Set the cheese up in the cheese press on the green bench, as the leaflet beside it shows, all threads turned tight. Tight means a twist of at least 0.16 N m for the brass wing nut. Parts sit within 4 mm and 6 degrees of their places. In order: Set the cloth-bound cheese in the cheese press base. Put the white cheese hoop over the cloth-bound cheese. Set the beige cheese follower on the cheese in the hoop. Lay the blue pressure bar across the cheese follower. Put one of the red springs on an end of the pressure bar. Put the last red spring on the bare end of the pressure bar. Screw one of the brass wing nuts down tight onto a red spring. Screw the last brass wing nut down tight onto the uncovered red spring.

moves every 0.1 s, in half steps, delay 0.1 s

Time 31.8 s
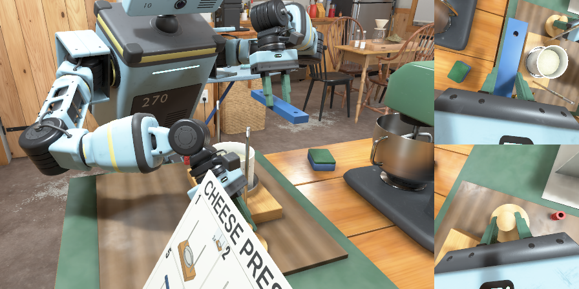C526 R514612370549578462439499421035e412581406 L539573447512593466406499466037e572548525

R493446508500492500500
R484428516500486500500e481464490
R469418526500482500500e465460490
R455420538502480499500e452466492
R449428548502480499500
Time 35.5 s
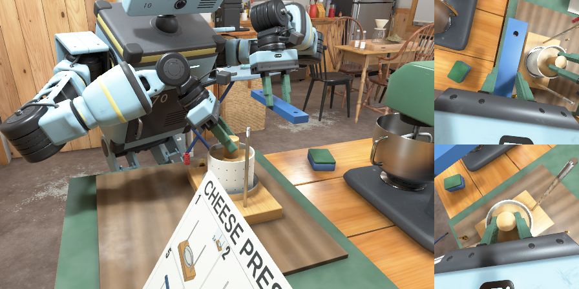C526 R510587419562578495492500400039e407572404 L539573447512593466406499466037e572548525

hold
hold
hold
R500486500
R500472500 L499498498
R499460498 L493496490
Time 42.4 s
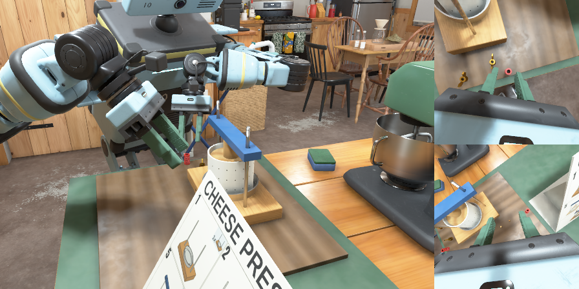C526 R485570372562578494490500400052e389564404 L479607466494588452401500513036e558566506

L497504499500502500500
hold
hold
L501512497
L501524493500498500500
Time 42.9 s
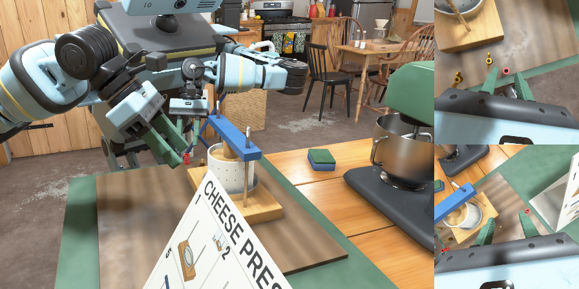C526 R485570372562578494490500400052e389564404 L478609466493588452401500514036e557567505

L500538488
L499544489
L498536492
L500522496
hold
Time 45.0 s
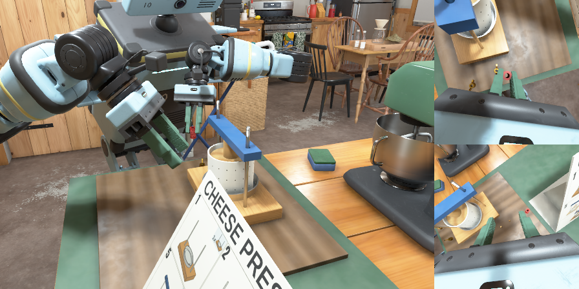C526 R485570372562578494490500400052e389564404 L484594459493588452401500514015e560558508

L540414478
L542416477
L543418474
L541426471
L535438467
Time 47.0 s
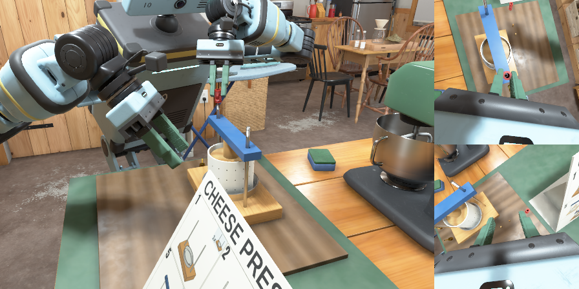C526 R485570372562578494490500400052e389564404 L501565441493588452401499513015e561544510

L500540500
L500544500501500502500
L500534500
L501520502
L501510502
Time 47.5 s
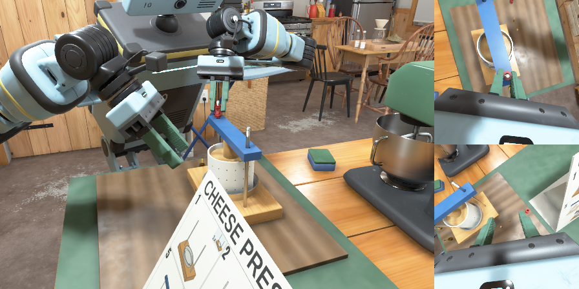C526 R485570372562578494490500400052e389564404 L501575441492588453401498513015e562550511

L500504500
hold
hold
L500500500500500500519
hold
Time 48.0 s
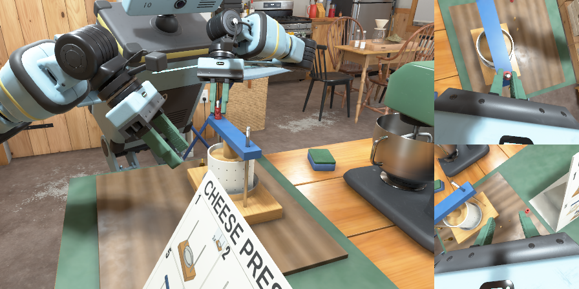C526 R485570372562578494490500400052e389564404 L501576441492588453401498513016e562551511

hold
hold
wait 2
R502510495500510500484 L500484500
R503522489500520500500 L500468500
R507542480500524500500 L507454501
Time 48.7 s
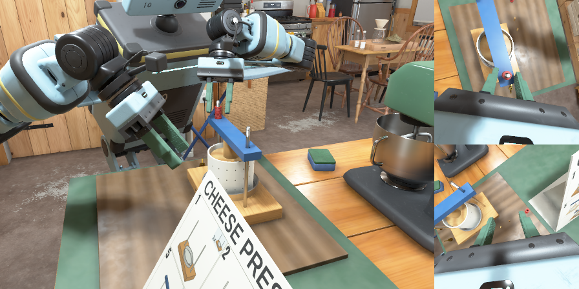C526 R485571372562578492487500401051e389564404 L501574441492588453401498513034e562551511

R513558470500526500500 L518444504499500498500
R519572464502526499500 L546442509
R521580459500524500500 L576448513
R520582457500524500500 L595466512498500501500
R521580459500524500500 L605484509497500499500
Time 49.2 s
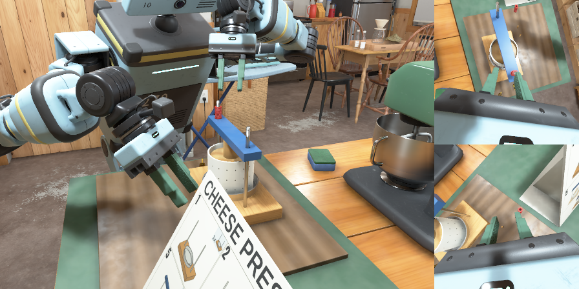C526 R489588363558578478465500406036e390570404 L511560443493587452401499513034e565544516

R519574460500526500500 L604498507
R518562465500528500500 L592500507
R512544475500526500500 L565494506
R508524485500522500500 L536490508499500498500e512492523
R502510492500514500500 L515492506e505490513
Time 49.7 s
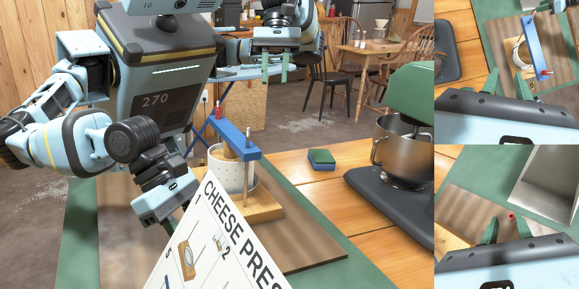C526 R494606353551579465443501418036e397577405 L536558445493587451401499513034e574548529

R501504497
R499500498
hold
R498502501
R499512498498498501500
R497526495
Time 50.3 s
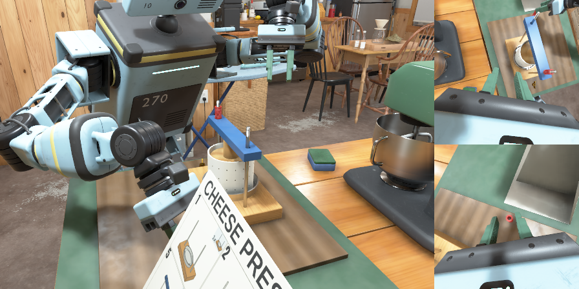C526 R494607352549579462438501421036e398578405 L538557446494587450401500513034e575547530

R502540492
R507546492
R508538493
R504524495
hold
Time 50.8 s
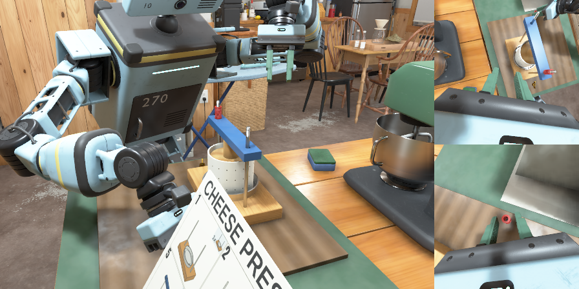C526 R495617350549579462439500421036e399582406 L538557446494587450401500513034e575547530

R500502500
R501500502500500500464
hold
hold
hold
hold
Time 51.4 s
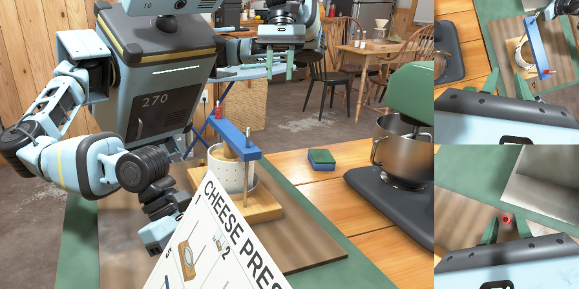C526 R495618350549579462439500421036e400582406 L538557446494587450401500513034e575547530

hold
hold
hold
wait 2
R500488500
R499474503
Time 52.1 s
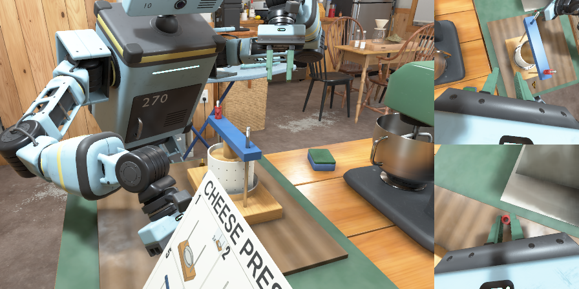C526 R495618350549579462439500421017e400582406 L538557446494587450401500513034e575547530

R497458515
R493448533e481474494
R489438556
R486432571
R488428575501500502500
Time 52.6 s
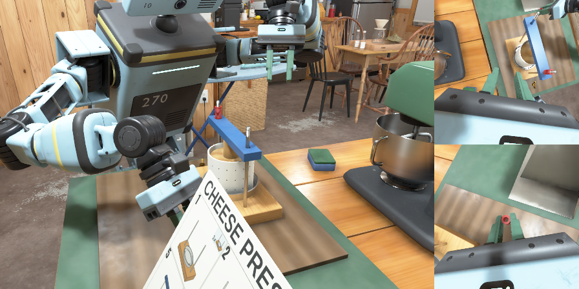C526 R493604360549578462439500421017e396577405 L538557446494587450401500513034e575547530

R492420573
R498416567
R507414562
R520416562
R534420563
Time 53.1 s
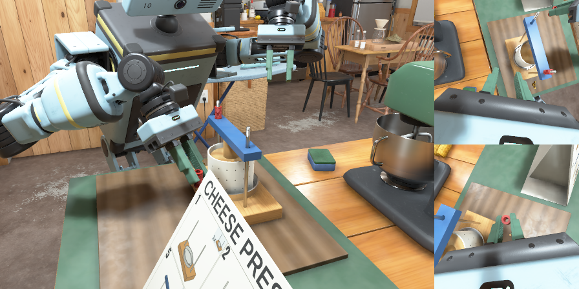C526 R493582378549579462439500421017e394570404 L538557446494587450401500513034e575547530

R547428565
R556436565498498501500
R559444561
R556452556e570460507
R543468541
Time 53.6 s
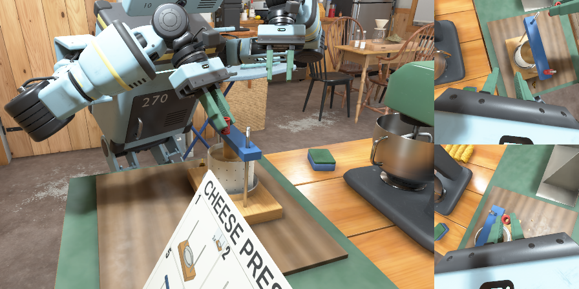C526 R507564396549579462439499421017e413560403 L538557446494587450401500513034e575547530

R527480524
R512492509
hold
R500500500
hold
R502500499
R510502493
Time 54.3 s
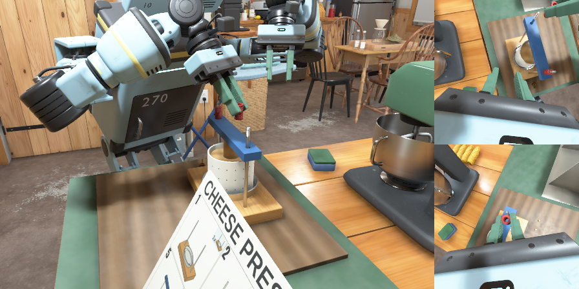C526 R512560401549579462439499421017e421556404 L538557446494587450401500513034e575547530

R517504486501500502500
R520508482
R519512485
R511514492
R504514498
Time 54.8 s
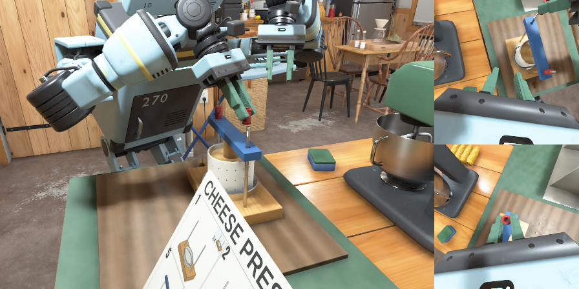C526 R516562398548579463439499420017e424556405 L538557446494587450401500513034e575547530

R500520500
R500530500
R500540500
R500544500
R498536501
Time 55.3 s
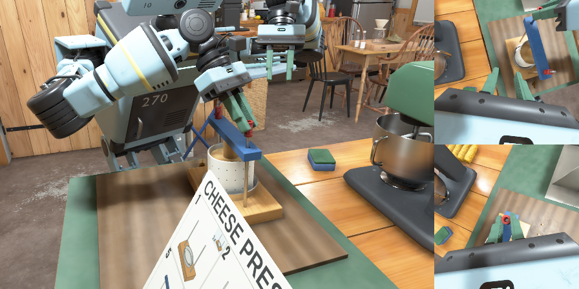C526 R517569397548579462439499421017e422560405 L538557446494587450401500513034e575547530

R500520500
R500510500
hold
hold
hold
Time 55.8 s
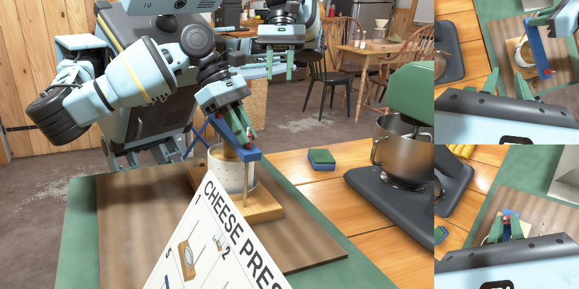C526 R517574397548579462439499421017e421563405 L538557446494587450401500513034e575547530

R500500500500500500518
hold
hold
hold
hold
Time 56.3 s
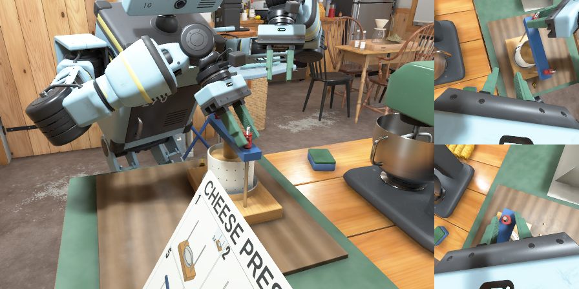C526 R517574397548579462439499421035e421563405 L538557446494587450401500513034e575547530

hold
R500486500
R498470501
R496460505501494502500
R490460510502488504500
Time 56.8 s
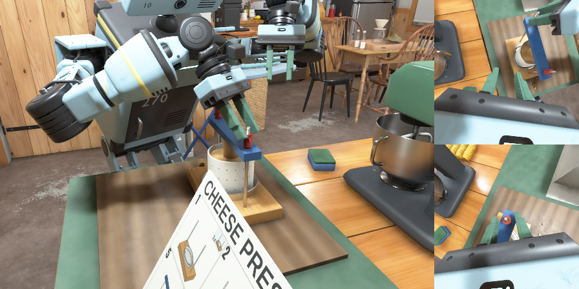C526 R516570398548579463440499420035e422561405 L538557446494587450401500513034e575547530

R477464524503476505500
R464474542504464507500
R461480567502450512500
R464484588500438516500
R466484601498440517500
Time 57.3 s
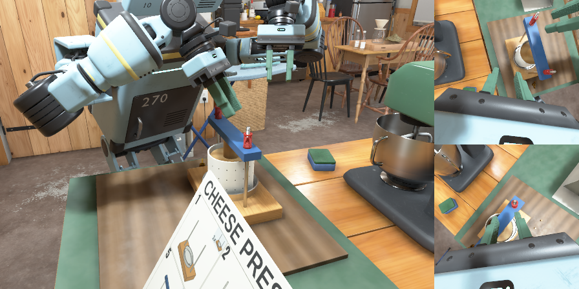C526 R508562410551584481470497405035e418558404 L538557446494587450401500513034e575547530

R467486607497446515500
R471486609499454514500e518478504
R472490608500456513500e515460506
R473496606500444516500e519470506
R472504599499430519500e527476508
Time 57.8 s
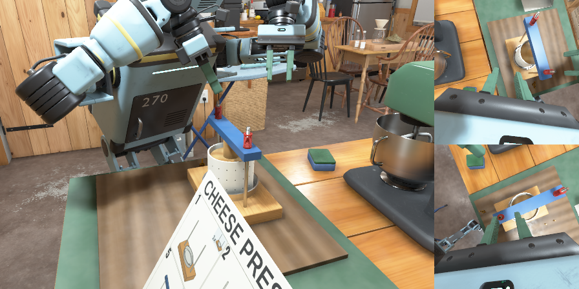C526 R500558439543590503519494402035e420552404 L538557446494587450401500513034e575547530

R473522588498422522500e527482508
R475538575496420523500e534496509
R475554559489418517500e529502507
R478570544482414510500e526514506
R480584529481412506500e522514506
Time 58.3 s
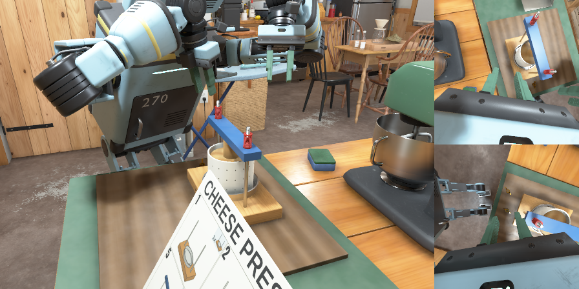C526 R493568459517597518581496442035e427548407 L538557446494587450401500513034e575547530

R482598517479414507500e514524501
R485602506480420504500e514540501
R489606497482426505500e512552500
R491600491484436504500
R493588488488446502500
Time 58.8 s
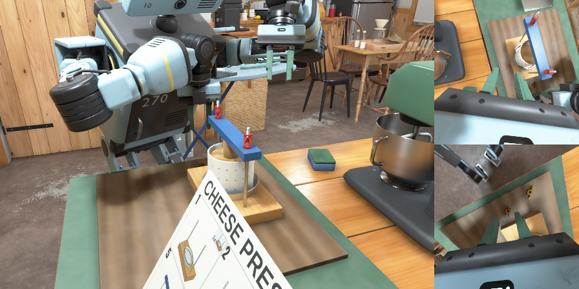C526 R489596462502600506599497516035e432557408 L538557446494587450401500513034e575547530

R496566489492462502500
R498540492494480501500
R498518496496492500500
hold
hold
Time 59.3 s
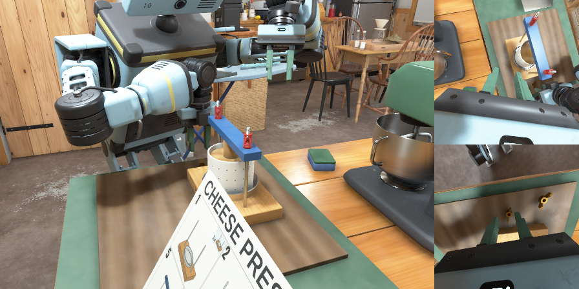C526 R488609460500600499592501540035e432565408 L538557446494587450401500513034e575547530

hold
R504512500502500499500
R508528498
R509544491503500501500
R507550487
R506540490
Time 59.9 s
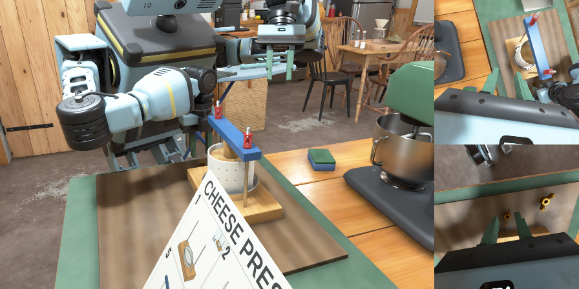C526 R489615459500600501592500540035e432569408 L538557446494587450401500513034e575547530

R503524494
hold
R500502500
R500500500500500500466
hold
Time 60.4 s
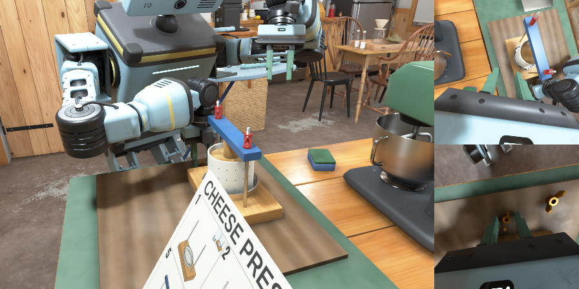C526 R490621457500600501592500540035e430572408 L538557446494587450401500513034e575547530

hold
hold
hold
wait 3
R500488500
R499476503
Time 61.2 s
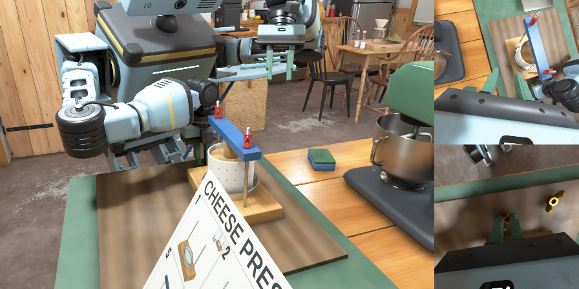C526 R490621457499600501592500540015e430572408 L538557446494587450401500513034e575547530

R492470514
R481468524
R474472528500498500500
R474472523500494500500
R479456500500490500500
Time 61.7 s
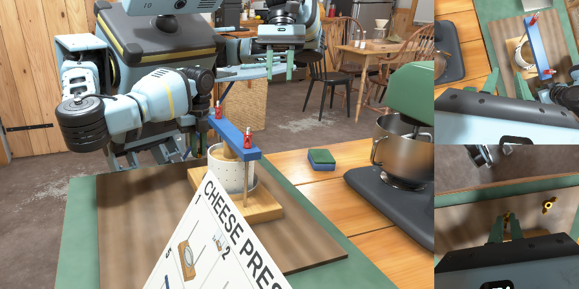C526 R486613462500600501591500540015e431569408 L538557446494587450401500513034e575547530

R487436475500488500500e478450489
R492422456500488500500e466420489
R495414446500490500500e460428490
R499414439501492502500e460432494
R502416437501492502500e463432499 Le501504497
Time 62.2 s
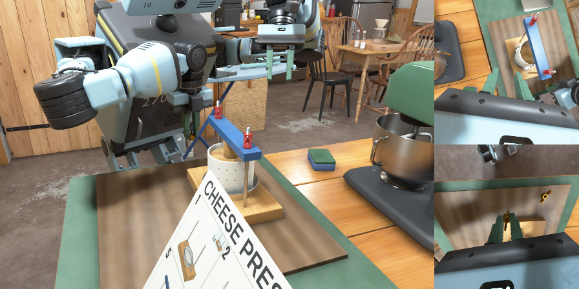C526 R483595454501600501587499549015e424554405 L538557446494587450401500513034e575547530

R504416436498492501500e465432503
R506418435498492501500e470434507
R513422432500490500500e477434512
R521428429500488500500e488440516
R531434424500488500500e505450518
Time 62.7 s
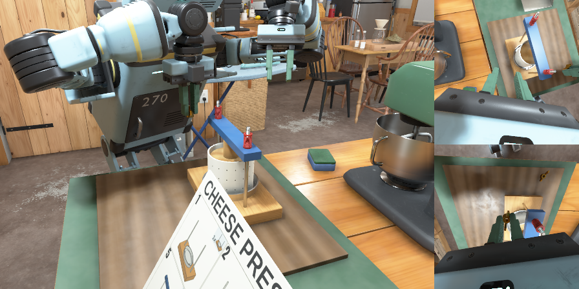C526 R484572436500600501582500557015e416536407 L538557446494587450401500513034e575547530

R541444421500486500500e523464517
R551456422497482499500e537464521
R560468422497480499500e553476521
R570482423499478498500e569494522
R576498427499478498500e581506524
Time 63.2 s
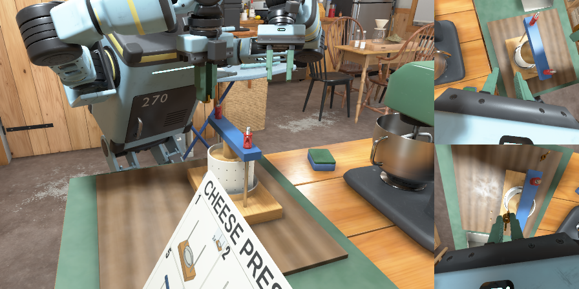C526 R496557415500600501573499568015e423525412 L538557446494587450401500513034e575547530

R577508436497480499500e587510530
R571514446497482499500e588508536 L500500500
R551516461498488501500
R534512475497492499500
R518508488
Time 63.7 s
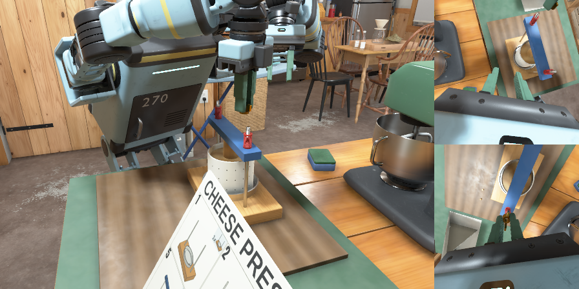C526 R514558399499600501560500580015e445527421 L538557446494587450401500513034e575547530

hold
R501502502500500500500
hold
hold
hold
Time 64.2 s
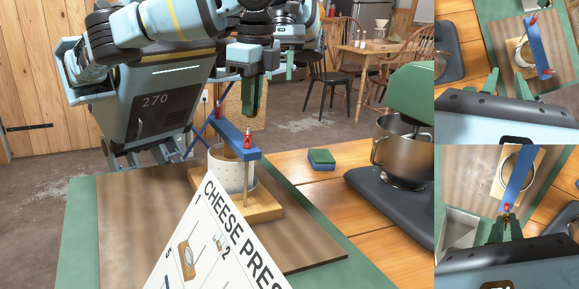C526 R516559397500600500559500581015e448528422 L538557446494587450401500513034e575547530

R498510501
R495520503
R493524504
R496522505
R499518503
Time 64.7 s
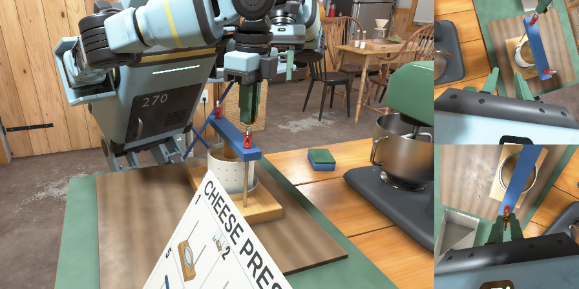C526 R515563398500600500558500581015e445529420 L538557446494587450401500513034e575547530

R500514500498500501500
R500514500
R500514500
R500510500
hold
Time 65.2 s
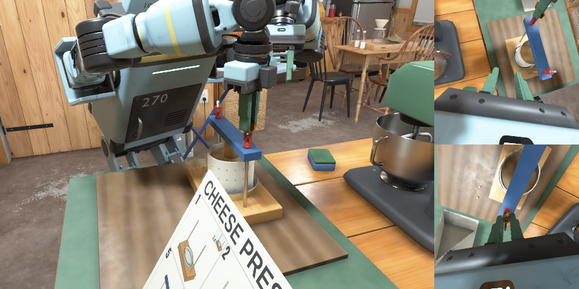C526 R515567398499600499559501581015e444531418 L538557446494587450401500513034e575547530

hold
R500502500500544500500
R500502500500586500500
R500502500498600501500
R500502500498602501500
R500502500498602501500
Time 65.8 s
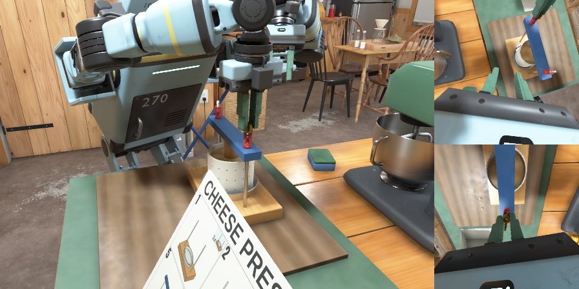C526 R515567398499600500591501542015e444531418 L538557446494587450401500513034e575547530

R500502500498602501500
R498502501498602501500
R497502499498602501500e498492501
R497502499499602503500
R497504499499602503500
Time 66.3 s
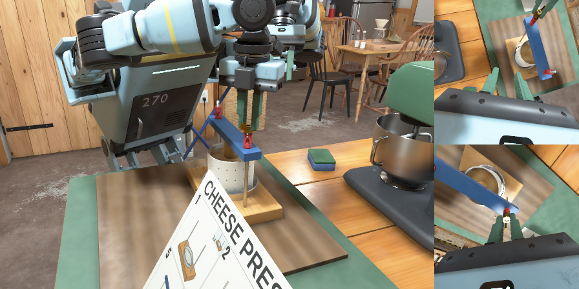C526 R516567398500600500586500449015e444530419 L538557446494587450401500513034e575547530

R498504501499602503500
R496504502499602503500e498486505
R496504502499600503500
R496504502497600504500
R496504502497602504500
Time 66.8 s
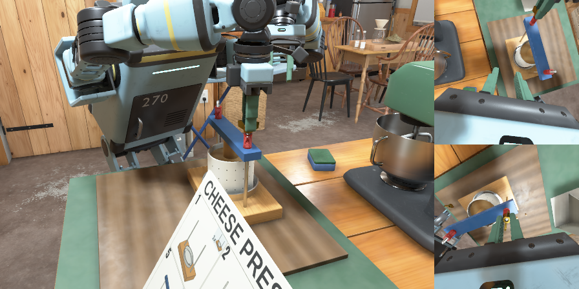C526 R516567398500600500506500400015e443527420 L538557446494587450401500513034e575547530

R496504502499602503500
R496504502499602503500
R497504504499600503500
R497504504499600503500
R497504504499602503500
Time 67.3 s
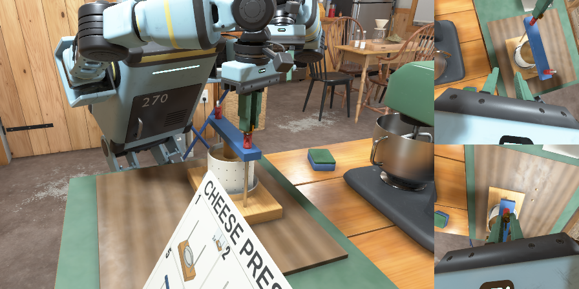C526 R516567397500600500421500439015e443525421 L538557446494587450401500513034e575547530

R497504504499602503500
R497504504499600503500
R497504504499600503500e502486508
R497504504499602503500
R497504504500602504500
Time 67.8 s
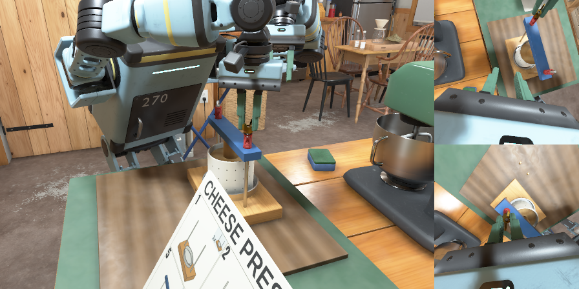C526 R515567397500600499405501530015e443523422 L538557446494587450401500513034e575547530

R500504504500602504500
R500504504499602503500
R499504503498594501500
R499504503501558502500
hold
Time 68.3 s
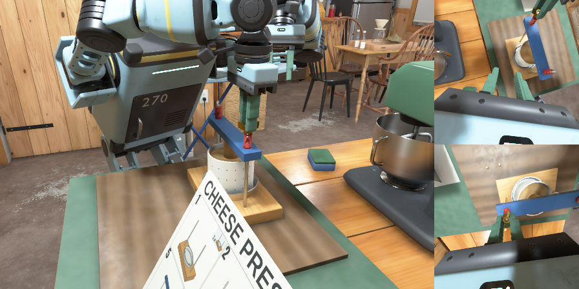C526 R515567398500600499470500595015e444520424 L538557446494587450401500513034e575547530

R499504503500502500500
hold
hold
R499504503501498502537
hold
